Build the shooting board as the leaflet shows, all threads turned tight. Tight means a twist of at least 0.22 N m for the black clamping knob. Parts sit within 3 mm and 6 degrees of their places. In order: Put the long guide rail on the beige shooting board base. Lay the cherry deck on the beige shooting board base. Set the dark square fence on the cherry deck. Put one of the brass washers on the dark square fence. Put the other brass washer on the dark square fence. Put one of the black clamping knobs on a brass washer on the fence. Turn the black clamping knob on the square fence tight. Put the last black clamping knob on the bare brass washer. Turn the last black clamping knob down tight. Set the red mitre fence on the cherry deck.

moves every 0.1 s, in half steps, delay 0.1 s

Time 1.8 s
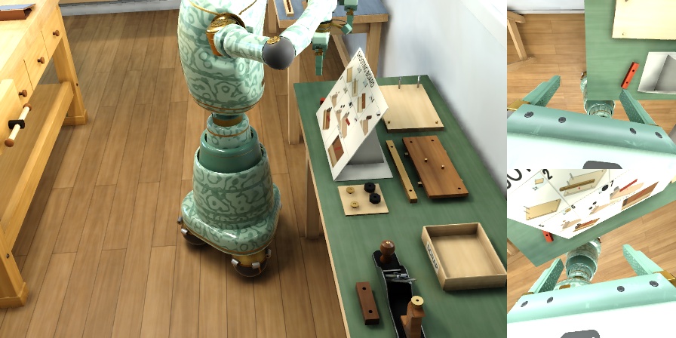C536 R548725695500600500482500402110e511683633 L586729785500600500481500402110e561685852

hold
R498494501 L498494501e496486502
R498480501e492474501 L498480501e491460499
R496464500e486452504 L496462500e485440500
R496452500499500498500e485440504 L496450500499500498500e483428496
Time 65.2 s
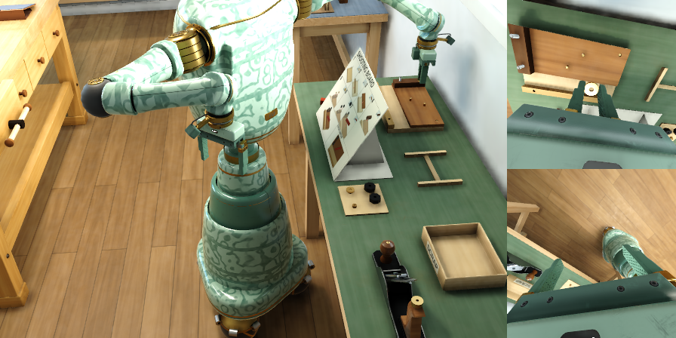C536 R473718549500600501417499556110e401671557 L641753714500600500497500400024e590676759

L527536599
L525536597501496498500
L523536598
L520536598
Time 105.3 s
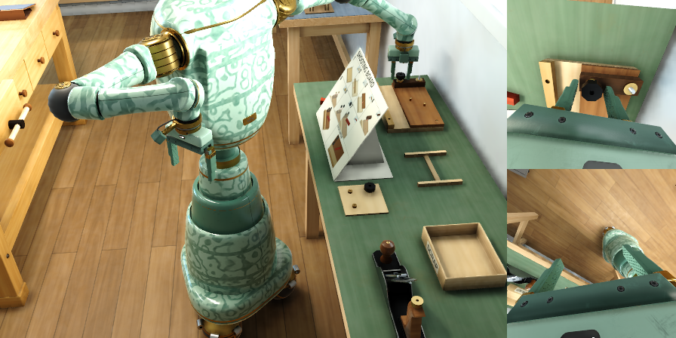C536 R454718544500600501419499558110e382671554 L634775759500600499600500507049e573682753

L500500500500396500500
L500500500500404500500
L500498500500442500500
L500498500500480500500
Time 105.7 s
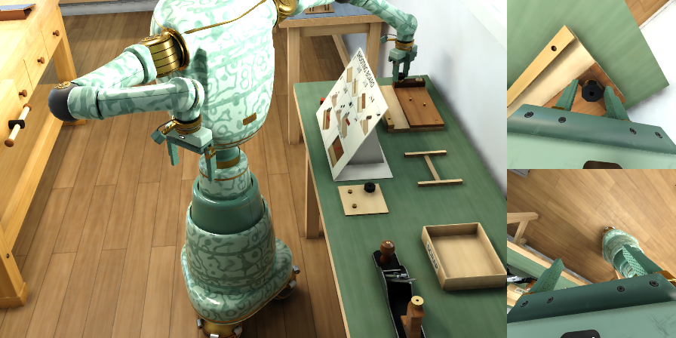C536 R454718544500600501419499558110e382671554 L634775759500600499574501567049e573682753

hold
L500500500500500500460
L500500500500500500460
L500500500500500500460
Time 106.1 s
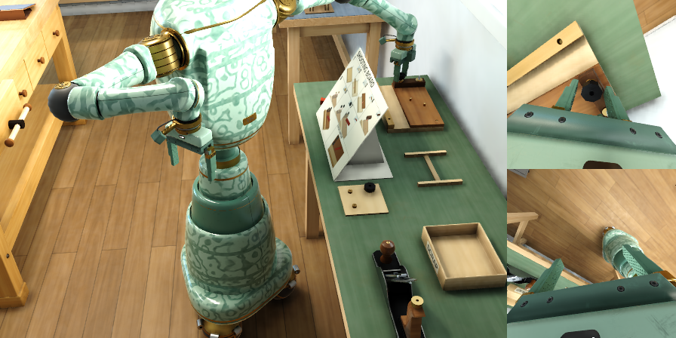C536 R454718544500600501419499558110e382671554 L634775759500600499567501574044e573682753

L500500500500500500490
L500500500501508498490
L500500500501544498490
L500500500500584500500
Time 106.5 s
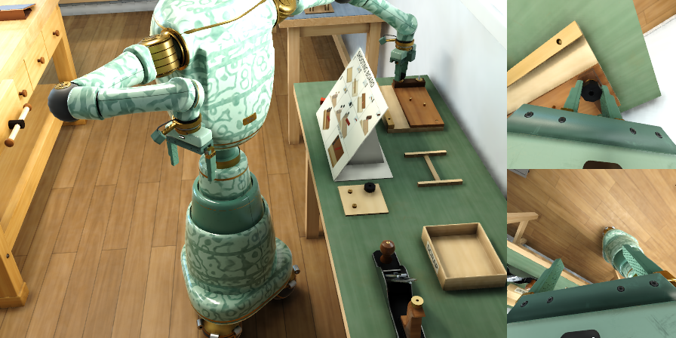C536 R454718544500600501419499558110e382671554 L634775759500600499569500572033e573682753

L500500500500600500500
L498498499498604499500
L498498499498604499500
L498498499500604500500
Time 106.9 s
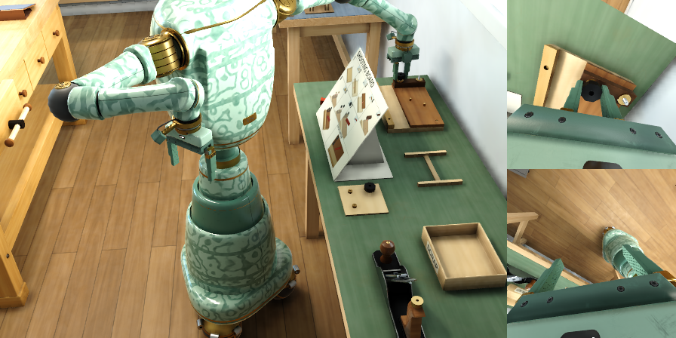C536 R454718544500600501419499558110e382671554 L634775759500600499599500511033e573682753

L498498499500604500500
L498498499498602499500
L498498499500604500500
L498498499500604500500
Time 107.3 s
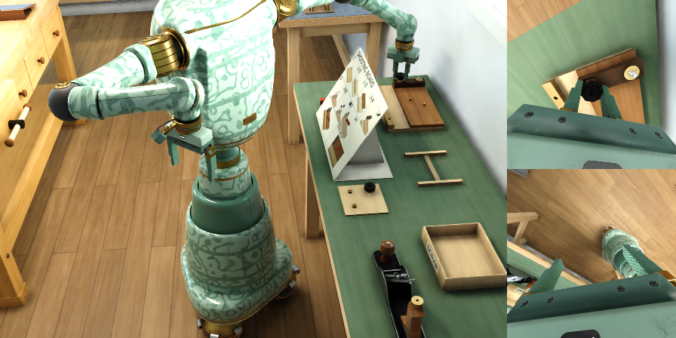C536 R454718545500600501419499558110e382671554 L634775759500600500572500430033e573682754

L498498499500604500500
L498498499500602500500
L498498499500604500500
L497498501500604500500
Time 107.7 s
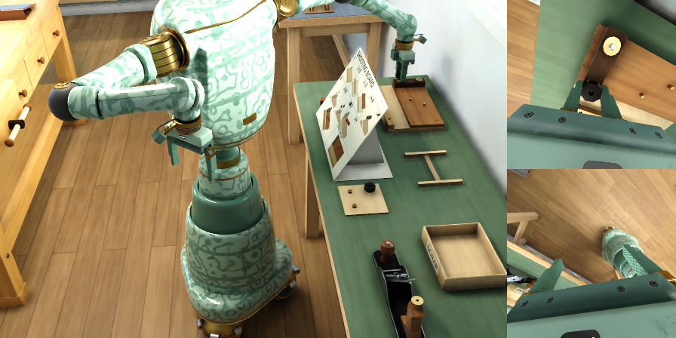C536 R454718545500600501419499558110e382671554 L634775759500600500510500401033e572682754

L497498501500604500500
L497498501500602500500e506494499
L497498501500604500500
L500498500500608500500
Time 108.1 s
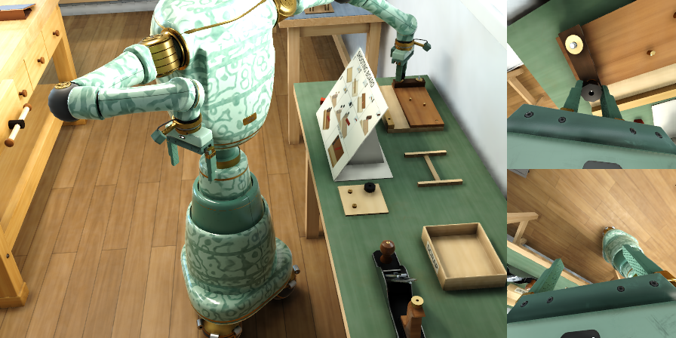C536 R454718544500600501419499558110e382671554 L634775759500600499438500421033e573681753

L499498502500604500500
L499498502500602500500
L499498502500604500500
L499498502500604500500
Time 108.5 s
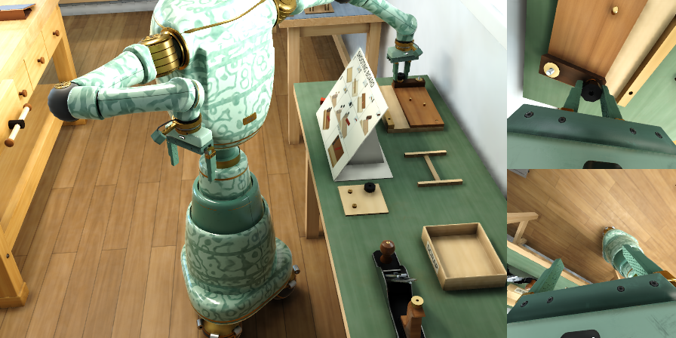C536 R454718544500600501419499558110e382671554 L634775759500600499400500500033e573681753

L499498502500604500500
L500498500500604500500
L500498500500602500500
L500498500500604500500
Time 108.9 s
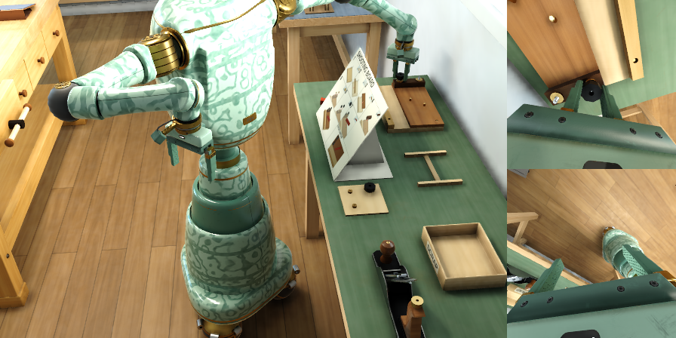C536 R454718544500600501419499558110e382671554 L634775759500600499423501564033e573682753

L500496500500604500500
L500496500500596500500
L500496500500560500500
hold
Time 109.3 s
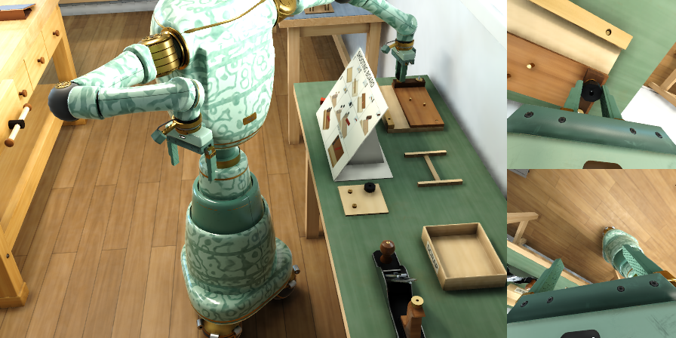C536 R454718545500600501419499558110e382671554 L634775759500600499489501599033e573682753

hold
hold
L500498500500500500516
L500498500500492500500
L500498500500456500500
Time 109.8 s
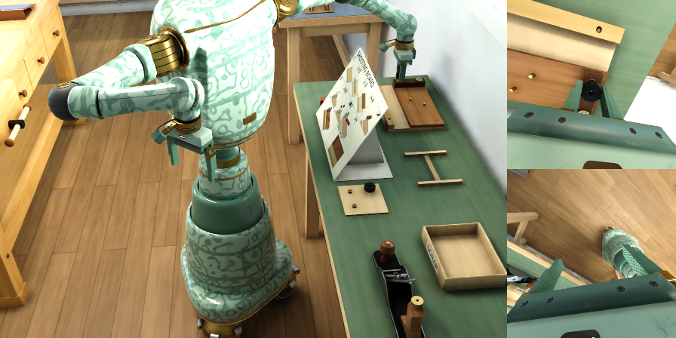C536 R454718544500600501419499558110e382671554 L634775759500600499497501600033e573682753

L500498500500418500500
L500498500500400500500
L500500500500398500500
L499500502500398500500
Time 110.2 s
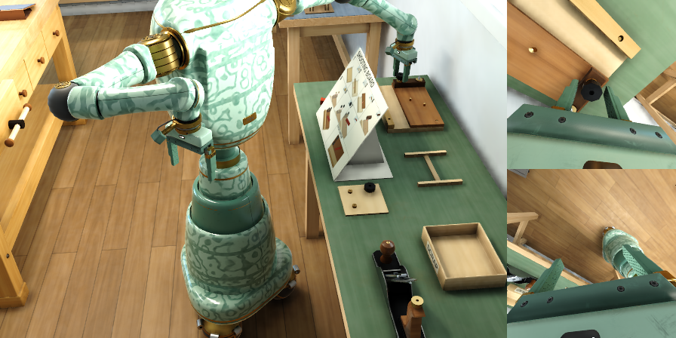C536 R454718544500600501419499558110e382671554 L634775759500600499448501586049e573682753

L497500501500396500500
L498500499500396500500
L500500500500398500500
L500500500499398502500
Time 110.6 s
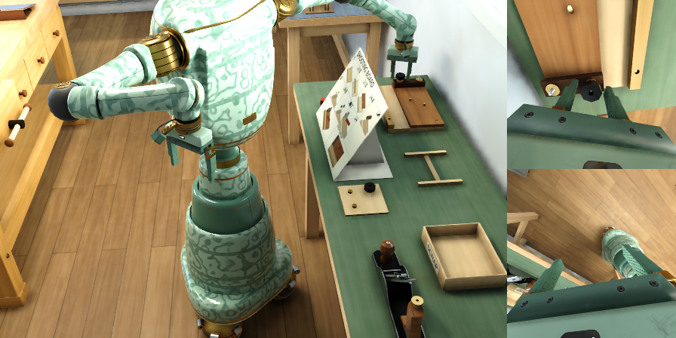C536 R454718544500600501419499558110e382671554 L634775759501600499401501514049e573682753

L499500502499396502500
L500498500500396500500
L500498500500396500500
L500498500500398500500
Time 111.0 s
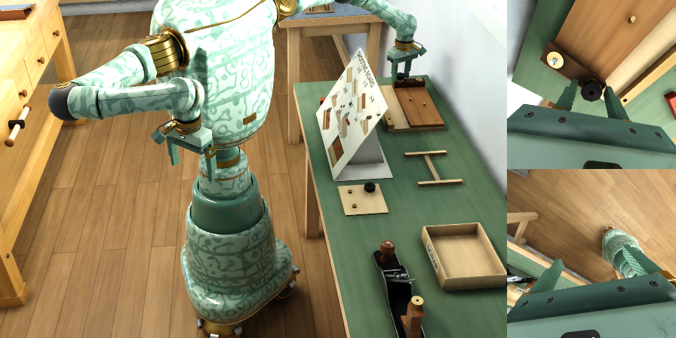C536 R454718544500600501419499558110e382671554 L634775759501600499414500448049e573682753

L500500500500396500500
L500500500500398500500
L497500501499398502500
L497500501499398502500
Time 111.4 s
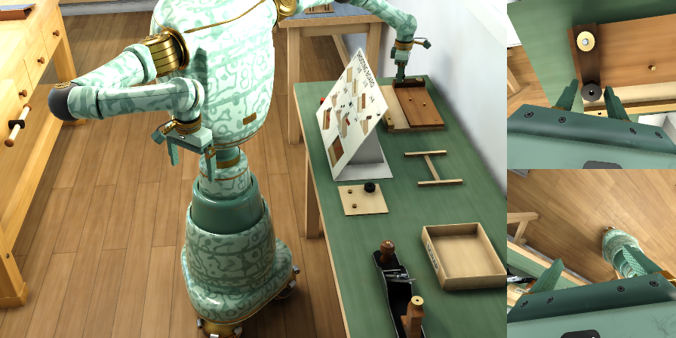C536 R454718544500600501419499558110e382671554 L634775759501600499486499401049e573682753

L500498500500398500500
L500498500500396500500
L500500500500396500500
L500500500500396500500
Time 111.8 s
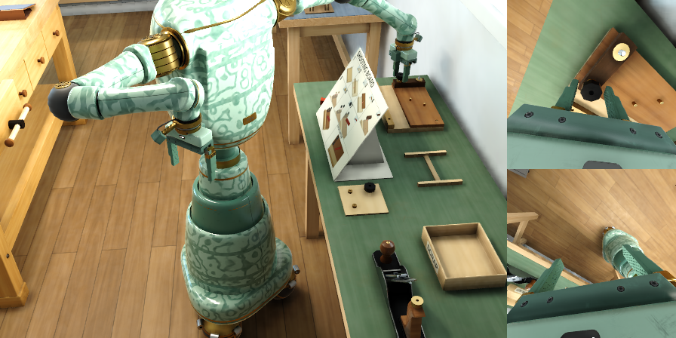C536 R454718544500600501419499558110e382671554 L634775759500600499560499420049e573682753

L500500500500396500500
L499498502500398500500
L500500500500398500500
L500500500500398500500
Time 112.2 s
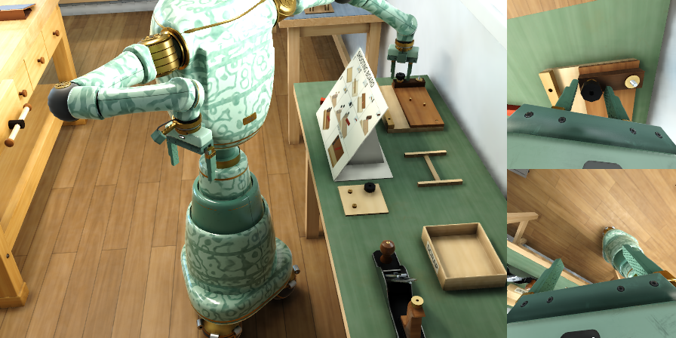C536 R454718544500600501419499558110e382671554 L634775759500600499599500486049e573682753

L498500499500396500500
L498498499500396500500
L500498500500404500500
L500498500500442500500
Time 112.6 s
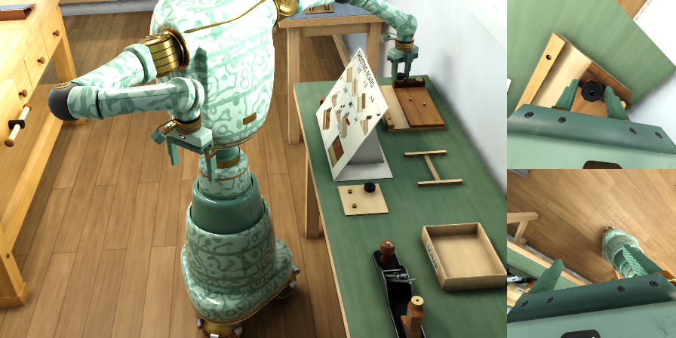C536 R454718544500600501419499558110e382671554 L634776759500600499585501552049e573682753

L500500500500480500500
hold
L500500500500500500460
L500498500500500500460
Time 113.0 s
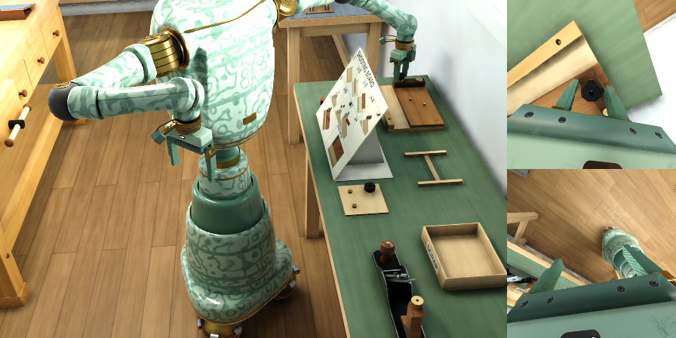C536 R454718544500600501419499558110e382671554 L634775759500600499569501573049e573682753

L500498500500500500460
L500498500500502500490
L500498500501508498490
L500498500501544498490
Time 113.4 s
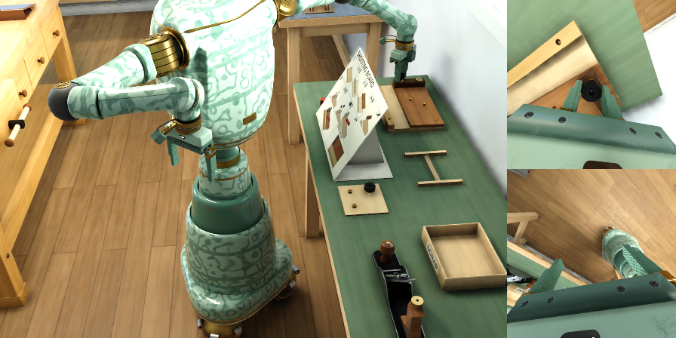C536 R454718544500600501419499558110e382671554 L634776759500600499569501572035e573682753

L500498500500582500500
L500498500500600500500
L500498500500602500500
L500498500500602500500
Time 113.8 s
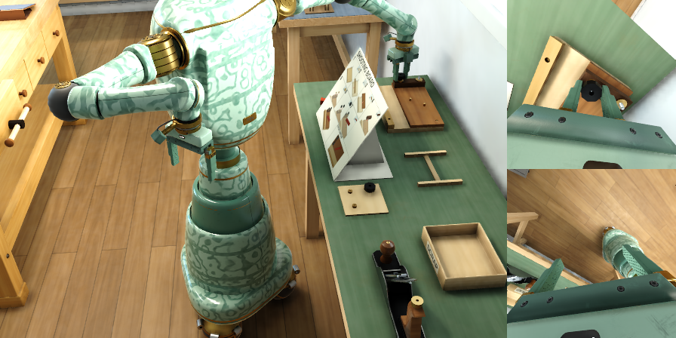C536 R454718545500600501419499558110e382671554 L634776759500600500596500529035e573682753

L500498500498602499500
L500498500500602500500
L500498500500602500500
L500498500500604500500
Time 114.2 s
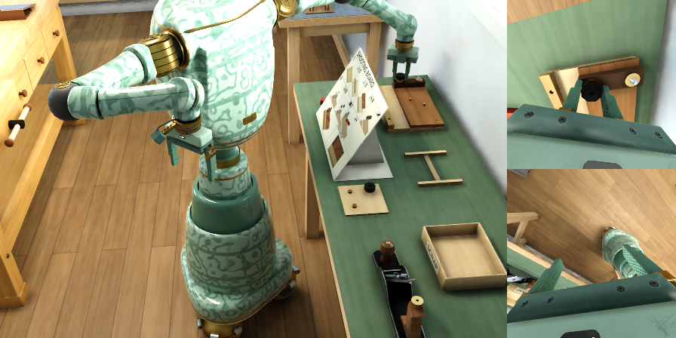C536 R454718544500600501419499558110e382671554 L634776759500600500588500453035e573682753

L500498500500604500500
L500498500500604500500
L500498500500604500500
L500498500500602500500
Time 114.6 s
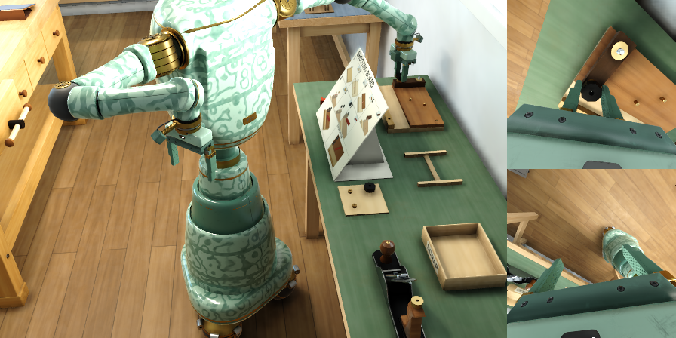C536 R454718544500600501419499558110e382671554 L634776759500600500529499404035e572682753

L500498500500602500500
L500498500500602500500e504494498
L500498500500604500500
L500498500500606500500
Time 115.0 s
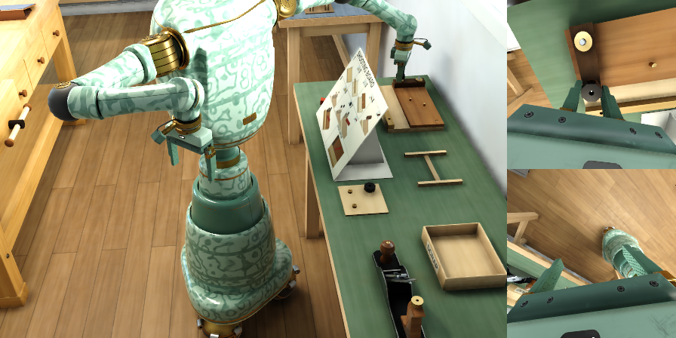C536 R454718544500600501419499558110e382671554 L634776759500600499445500416035e573682753

L497498501500604500500
L497498501500602500500
L497498501500604500500
L497496501500604500500
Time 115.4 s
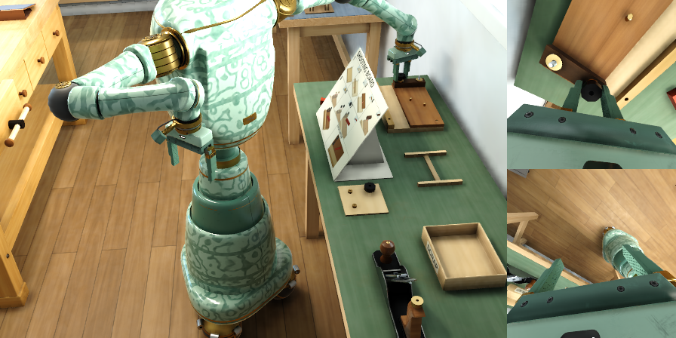C536 R454718544500600501419499558110e382671554 L634776759500600499404500471035e573682753

L499496502500602500500
L500496500500602500500
L499496502500602500500
L499496502500604500500
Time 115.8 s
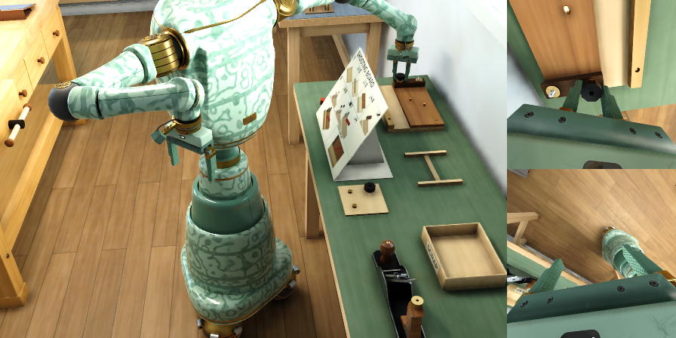C536 R454718544500600501419499558110e382671554 L634776759500600499417501555035e573682753

L499496502500604500500
L499496502500604500500
L500496500500594500500
L500496500500558500500
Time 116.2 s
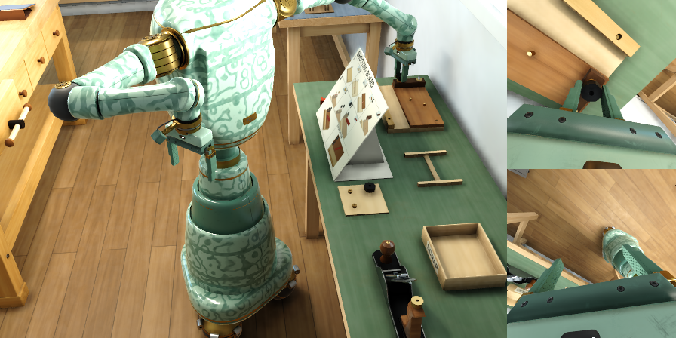C536 R454718544500600501419499558110e382671554 L634776759500600499480501598035e573682753

L500496500500520500500
hold
hold
L499498502500500500514
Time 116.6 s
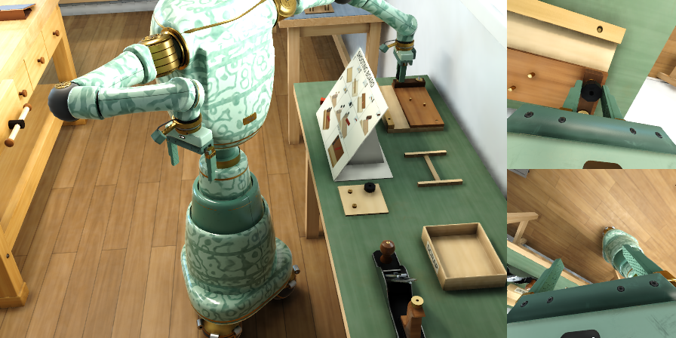C536 R454718544500600501419499558110e382671554 L634776759500600499497501600035e573682753

L499498502500492500500
L498498499500456500500
L498500499500418500500
L500500500500400500500
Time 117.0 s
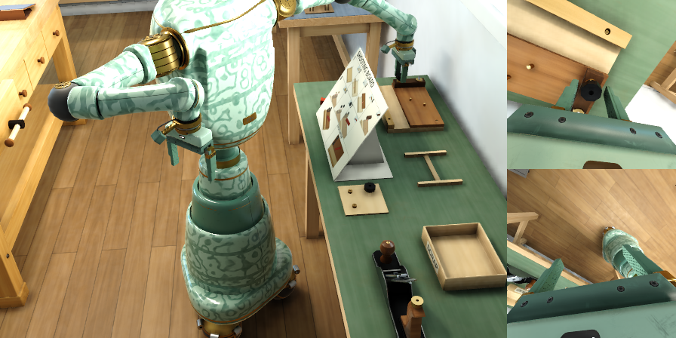C536 R454718544500600501419499558110e382671554 L634776759500600499474501597049e573682753

L500500500500398500500
L498500499500398500500
L498500499500396500500
L500500500500398500500
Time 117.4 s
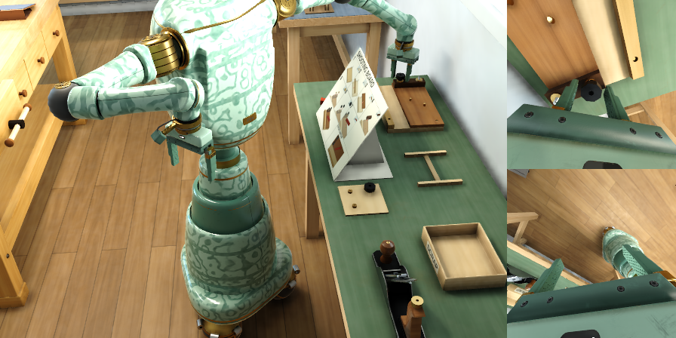C536 R454718544500600501419499558110e382671554 L634776759500600499409501541049e572682753

L500500500500398500500
L499500502500396500500
L499498502500396500500
L500498500500398500500
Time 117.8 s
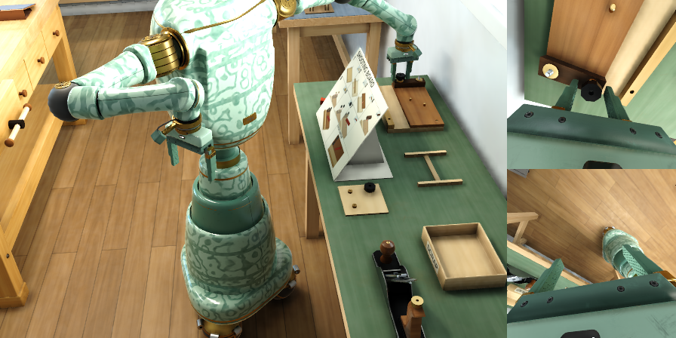C536 R454718544500600501419499558110e382671554 L634776759500600500403500474049e572682753

L500500500500398500500
L500500500500396500500
L498500499498398499500
L498498499498398499500
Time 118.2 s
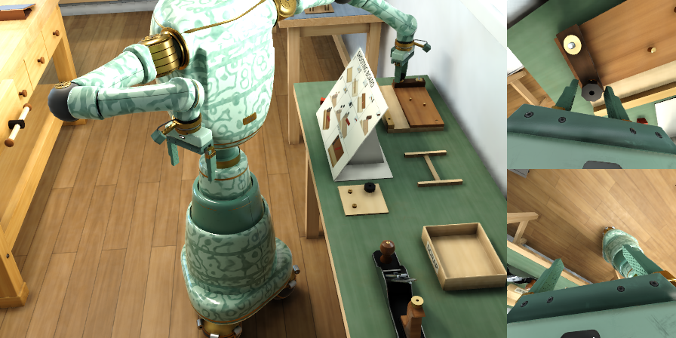C536 R454718544500600501419499558110e382671554 L634776759500600500450500413049e573682753

L499498502499396502500
L500500500499396502500
L500500500500398500500
L500498500500398500500
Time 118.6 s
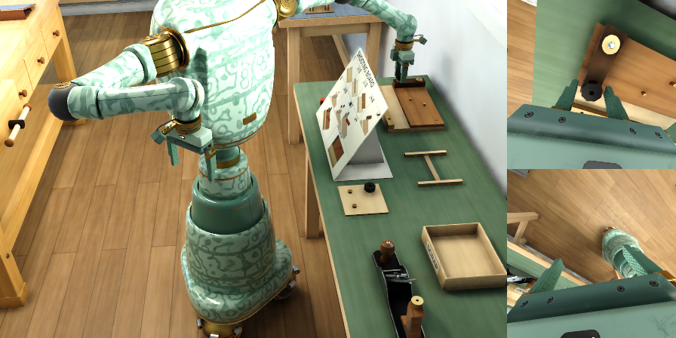C536 R454718544500600501419499558110e382671554 L634776759500600499535499406049e573682753

L500498500500398500500
L500500500500398500500
L500500500500396500500
L498500499500396500500
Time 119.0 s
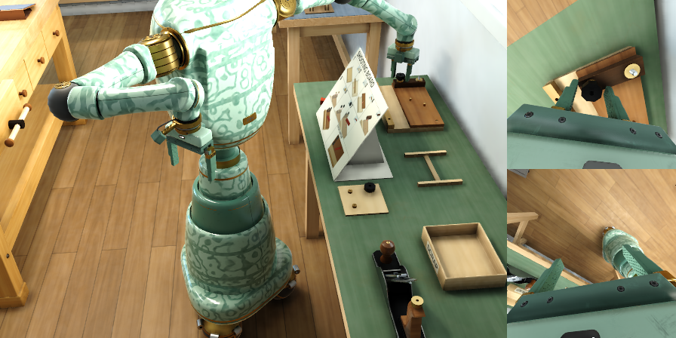C536 R454718544500600501419499558110e382671554 L634776759500600499591500458049e573683753

L498498499500396500500
L499498502500398500500
L500500500500398500500
L500500500500398500500
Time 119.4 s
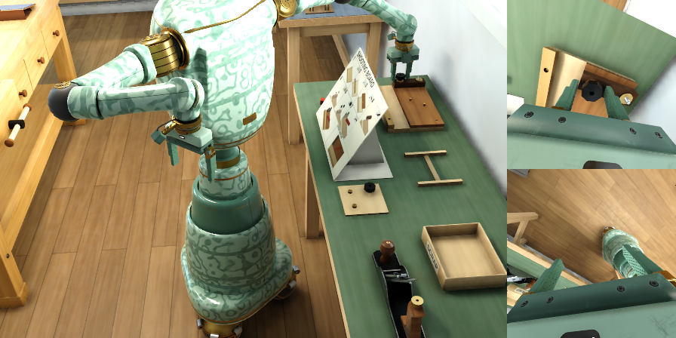C536 R454718544500600501419499558110e382671554 L634776759500600499594500535049e573683753

L500500500500404500500
L500498500500440500500
L500498500500480500500
hold
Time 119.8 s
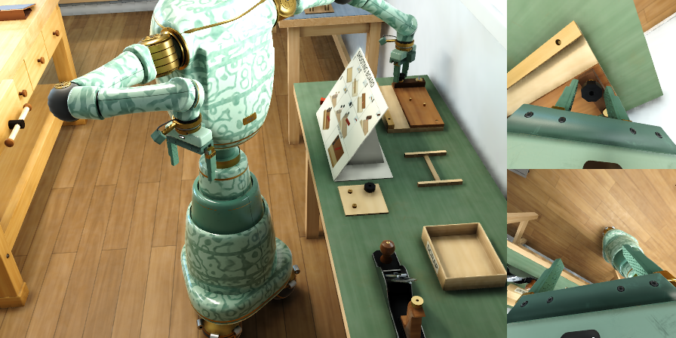C536 R454718544500600501419499558110e382671554 L634776759500600499568501573049e573683753

L499500502500500500460
L499500502500500500460
L500500500500502500460
hold
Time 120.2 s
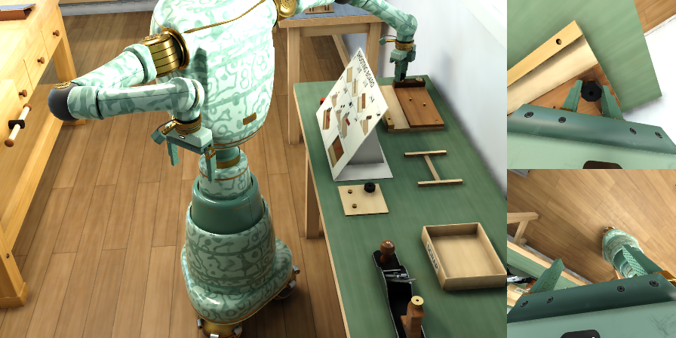C536 R454718544500600501419499558110e382671554 L634776759500600499568501573035e573683753

L500500500500508500500
L500500500501542498500
L500500500501582498500
L500500500500600500500
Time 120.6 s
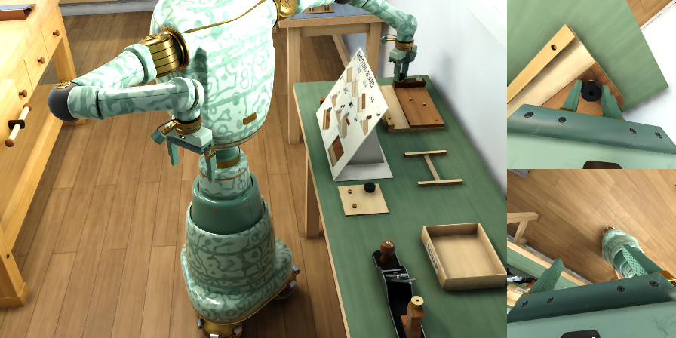C536 R454718544500600501419499558110e382671554 L634776759500600499583501556035e573683753

L500500500500602500500
L498500499500604500500
L498500499500604500500
L498500499498604499500
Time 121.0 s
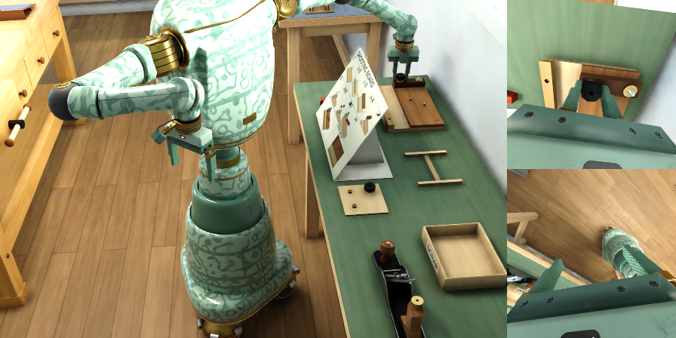C536 R454718545500600501419499558110e382671554 L634776759500600499596500472035e572683753

L498500499498604499500
L498500499498602499500
L498498499498602499500
L498498499498604499500
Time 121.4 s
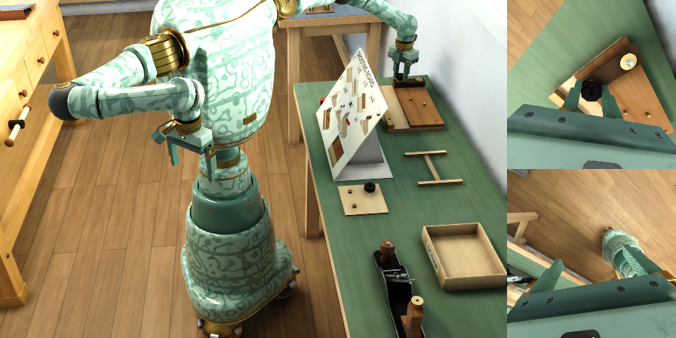C536 R454718544500600501419499558110e382671554 L634776759500600500548500412035e572683753

L498498499498604499500
L497498501498604499500
L497498501500602500500
L497498501500602500500
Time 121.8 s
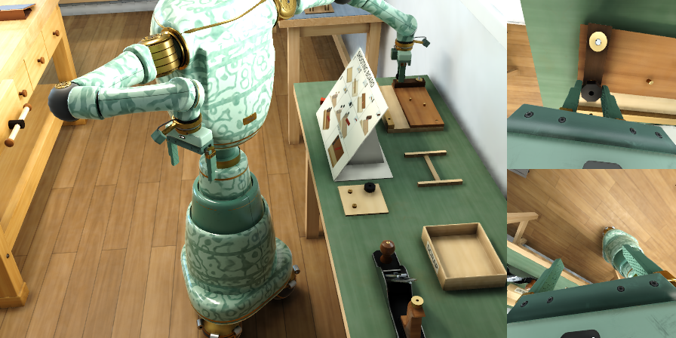C536 R454718544500600501419499558110e382671554 L634776759500600500481500402035e572683754

L497498501500604500500e506496499
L497498501500604500500
L499498502500602500500
L499498502500604500500
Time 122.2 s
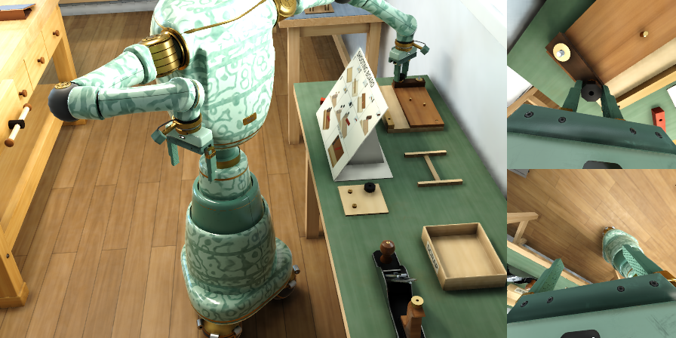C536 R454718544500600501419499558110e382671554 L634776759501600499412500453035e572682753

L499498502500602500500
L499498502500602500500
L499498502500604500500
L499498502500604500500
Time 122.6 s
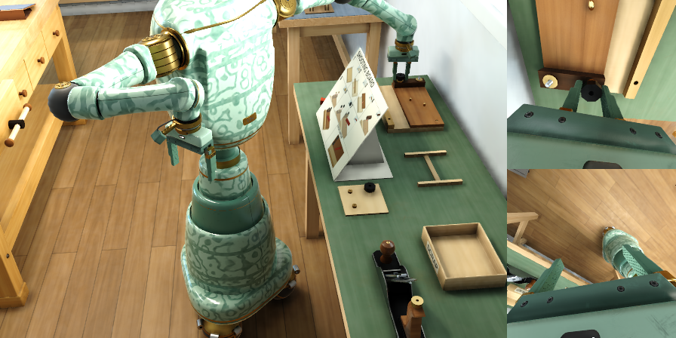C536 R454718544500600501419499558110e382671554 L634776759500600499404501529035e572682753

L499498502500604500500
L499498502500604500500
L500498500500604500500
L500498500501602498500
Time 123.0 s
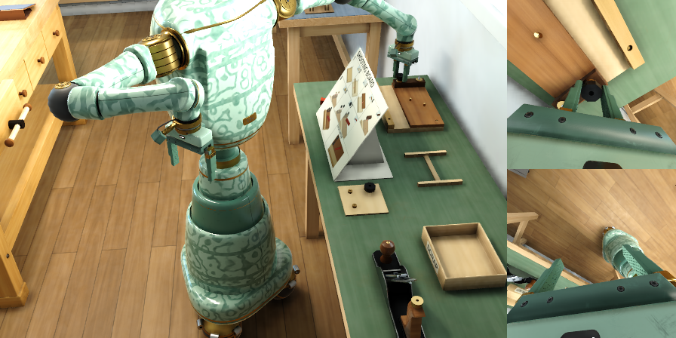C536 R454718544500600501419499558110e382671554 L634776759500600499445501583035e572683753

L500498500501594498500
L500498500500560500500
hold
hold
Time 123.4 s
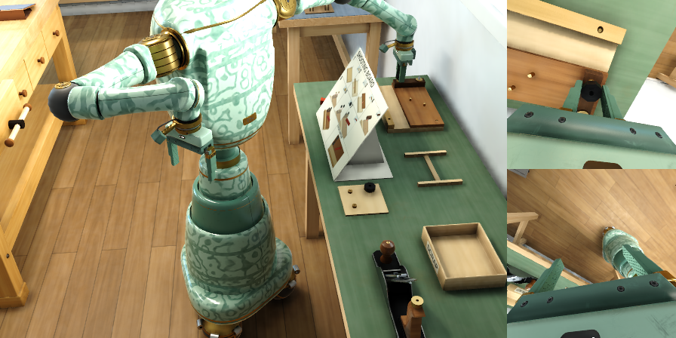C536 R454718544500600501419499558110e382671554 L634776759500600499497501600035e572683754

hold
L500498500500500500514
hold
hold
hold
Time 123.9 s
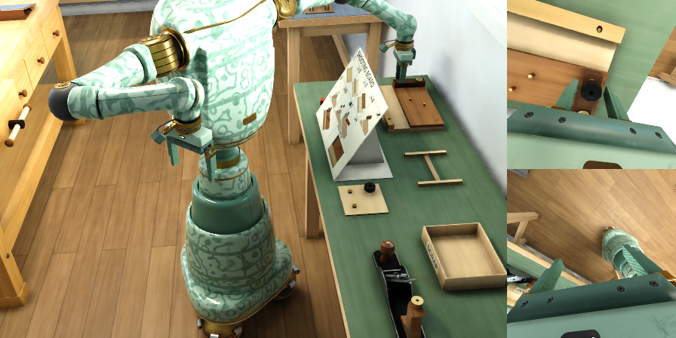C536 R454718544500600501419499558110e382671554 L634776759500600499497501600049e572683754

L500500500500476500500
L500500500500434500500
L500500500500406500500
L499500502500398500500
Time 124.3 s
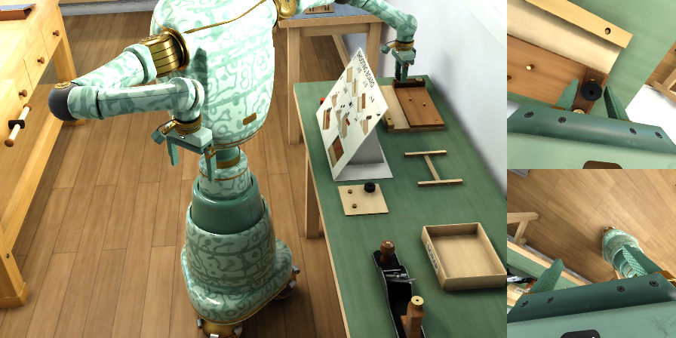C536 R454718544500600501419499558110e382671554 L634776759500600499465501594049e572683753

L499500502500398500500
L498500499500398500500
L498500499500396500500
L499498502500398500500
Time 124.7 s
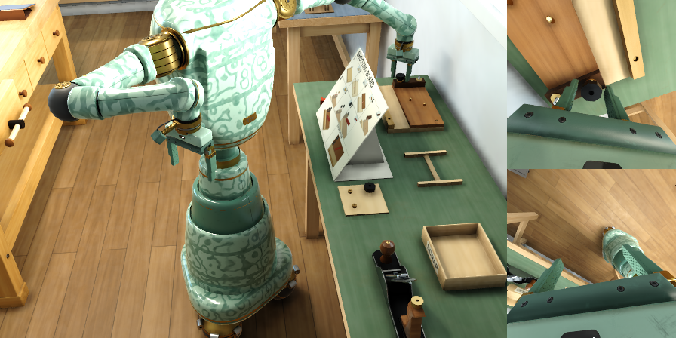C536 R454718544500600501419499558110e382671554 L634776759501600499409501542049e572683754

L499498502500398500500
L500500500499398502500
L500500500499396502500
L500500500500396500500
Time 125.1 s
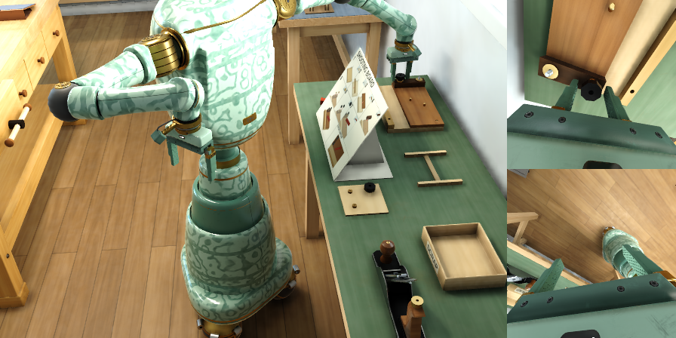C536 R454718544500600501419499558110e382671554 L634776759500600499403500475049e572683754

L500498500500398500500
L500498500500398500500
L500500500500396500500
L498500499500398500500
